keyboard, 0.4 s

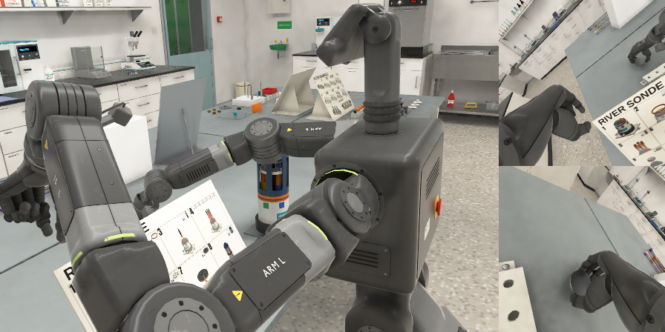R -353 599 945, 0 100 0, -99 0 -15, 48, tips 15 16 124, 21 79 125, 3 78 125, -12 73 122, -27 75 109. L -305 294 545, 0 100 0, 85 0 -52, 9, tips 15 -30 124, 15 -65 125, 6 -43 74, -10 -40 66, -22 -39 60. Base. Camera 626, -1 34 94, 100 3 0

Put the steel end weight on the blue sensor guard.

R> r28 x15
